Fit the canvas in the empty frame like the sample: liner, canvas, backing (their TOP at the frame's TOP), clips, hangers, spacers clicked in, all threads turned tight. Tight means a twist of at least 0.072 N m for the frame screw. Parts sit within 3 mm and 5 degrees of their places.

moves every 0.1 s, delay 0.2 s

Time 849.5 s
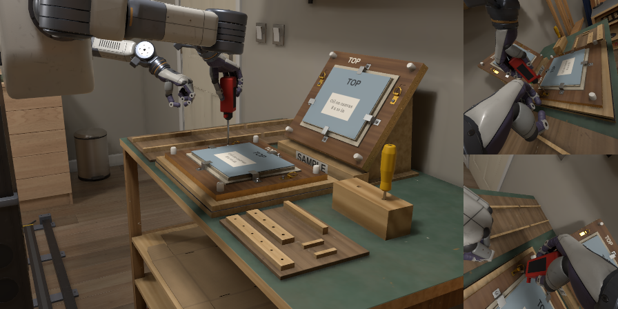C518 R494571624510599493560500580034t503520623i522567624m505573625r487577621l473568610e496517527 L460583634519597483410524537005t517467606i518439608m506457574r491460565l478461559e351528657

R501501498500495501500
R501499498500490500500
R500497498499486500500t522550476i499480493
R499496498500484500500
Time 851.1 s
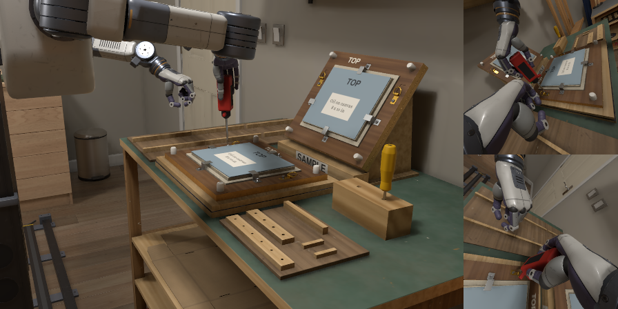C518 R493569622512599501492500600033t526523624i520574625m503570625r487566621l473568610e502518516 L460583634519597483410524537005t517467606i518439608m506457574r491460565l478461559e351528657

Rt493544479
hold
Rt493544479r501493498
hold
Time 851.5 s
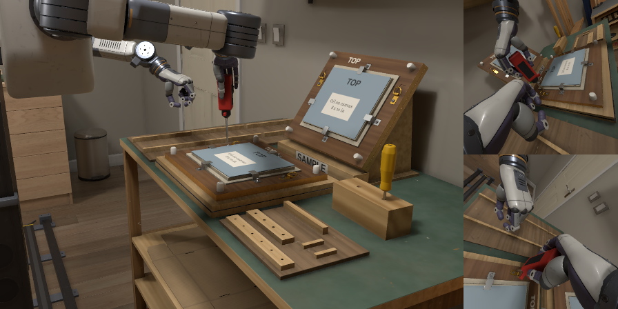C518 R493569622512599501490500599033t524523624i519573625m502570625r487566621l473568610e502518516 L460583634519597483410524537005t517467606i518439608m506457574r491460565l478461559e351528657

Rt493545479
hold
hold
R503491498
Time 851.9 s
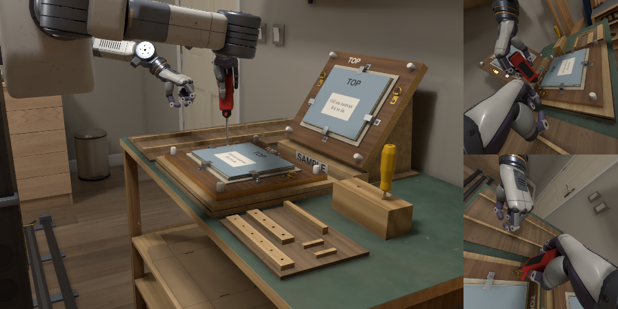C518 R493569622512599501490500599034t520522624i519573625m502571625r487568622l473568610e502518516 L460584634519597483410524537005t517467606i518439608m506457574r491460565l478461559e351528657

R508483494500502500500
R525483484500511500500t496546479i501472490m502487495r501490497
R541490473500521500500e512491475
R552496465500528501500e513491469
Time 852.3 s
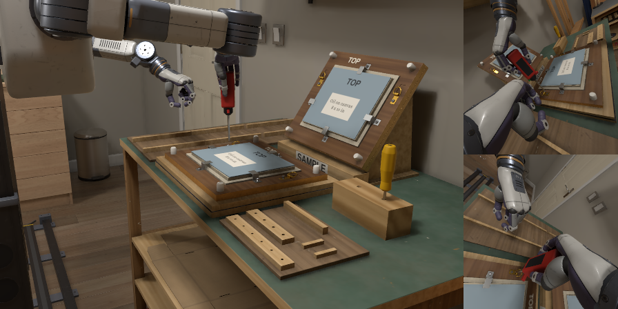C518 R495566621512599501491500600034t517522624i519572625m502571625r487570622l473568610e503516515 L460584634519597483410524537005t517467606i518439608m506457574r491460565l478461559e351528657

R555499463500531501500i500474491e511493470
R556500463500533501500e508498474
R553500465500531501500e506499478
R541502473500525500500e504498485
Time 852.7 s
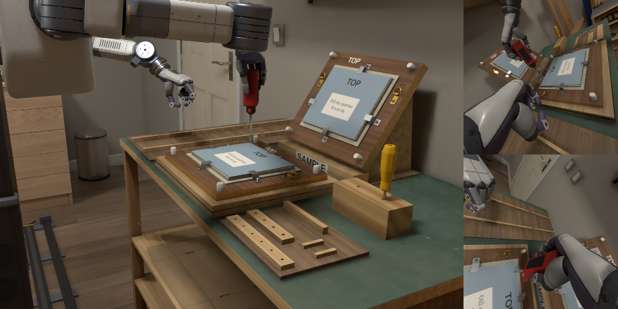C518 R515563608510599497527500596035t513521624i520571625m504572625r487572622l473568610e508513503 L461583634519597483410524537005t517467606i518439608m506457574r491460565l478461559e351528657

R528506482500517500500
R513508492500508500500
R504509497
R499506500t502547479i500475492r501488496
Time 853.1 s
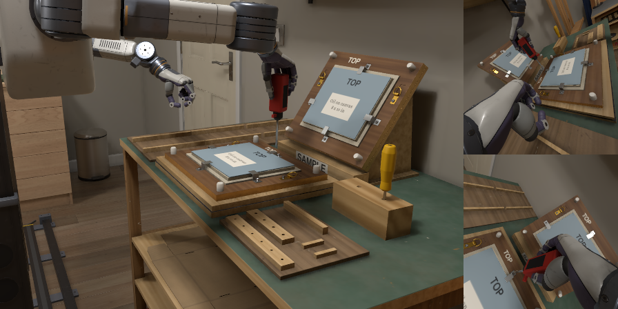C518 R532565596507600494560500580035t513521624i520571625m504572625r487572622l473568610e510513496 L460584634519597483410524537005t517467606i518439608m506457574r491460565l478461559e350528657

R499502500
hold
Rr501489497
hold
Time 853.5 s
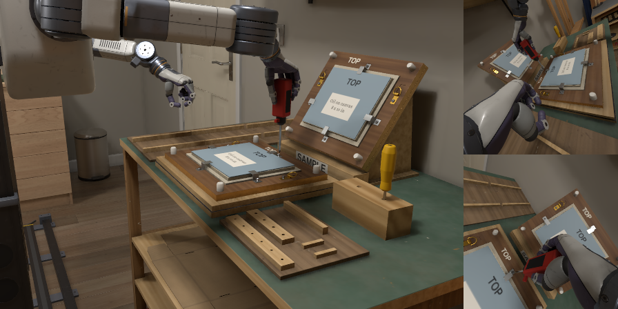C518 R534568595507600494562501579035t513521624i521571625m504572625r487572622l473568610e510515496 L460583634519597483410524537005t517467606i518439608m506457574r491460565l478461559e350528657

hold
R498499501499500499500
R497500501t503547479r501489497
R496500501500500499500
R497501501
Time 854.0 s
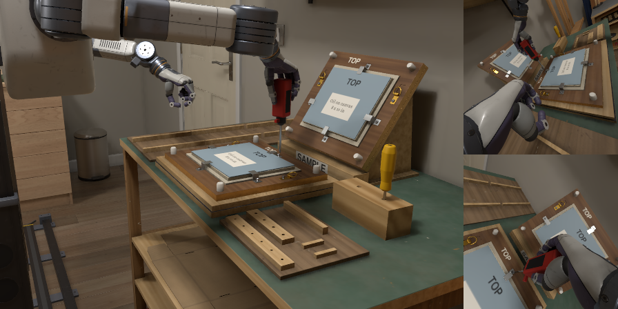C518 R533568596508599493561501579035t513521624i521571625m504572625r487572622l473568610e510515496 L460583634519597483410524537005t517467606i518439608m506457574r491460565l478461559e350528657

R498501500
R499501500
R500501500
R500501500t504547479
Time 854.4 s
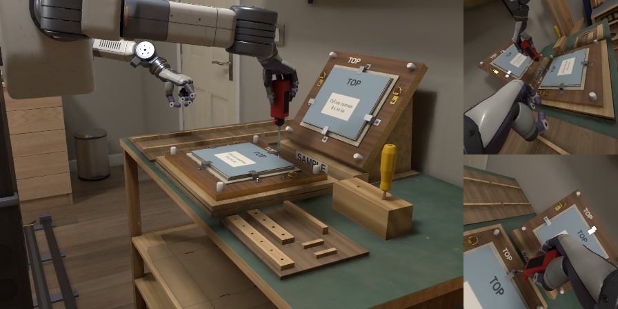C518 R532569596508599493562500579035t513521624i521571625m504572625r487572622l473568610e509515496 L460583634519597483410524537005t517467606i518439608m506457574r491460565l478461559e350528657

hold
R499500500
hold
hold
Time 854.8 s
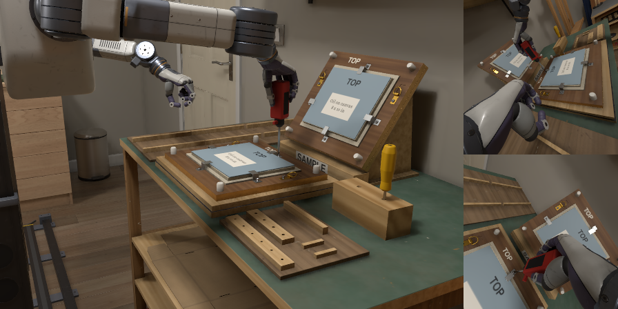C518 R532569596508599494562500579035t514521624i521571625m504572625r487572621l473568610e509516496 L460583634519597483410524537005t517467606i518439608m506457574r491460565l478461559e350528657

hold
R500500500
R500502499
R500503499
R500504499
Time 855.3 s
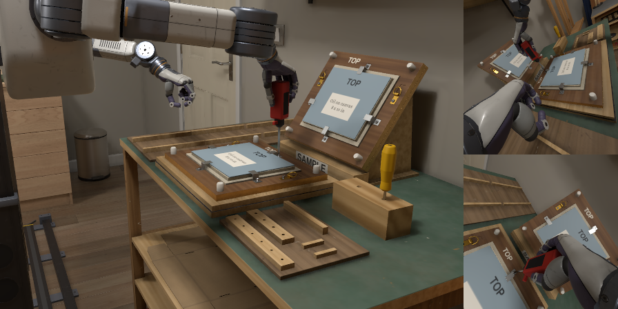C518 R532570596508599494562500579035t514521624i521571625m504572625r487572621l473568610e509516496 L460584634519597483410524537005t517467606i518439608m506457574r491460565l478461559e350528657

R500505500
R501506500
Rt504547479
hold
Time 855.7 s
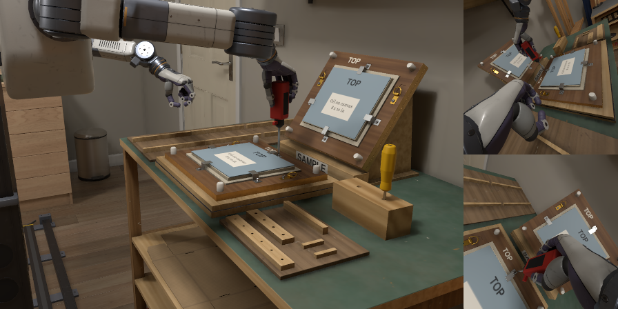C518 R532570596509599494561500579035t514521624i521571625m504572625r487572621l473568610e509516496 L460583634519597483410524537005t517467606i518439608m506457574r491460565l478461559e350528657

hold
hold
R500506499
hold
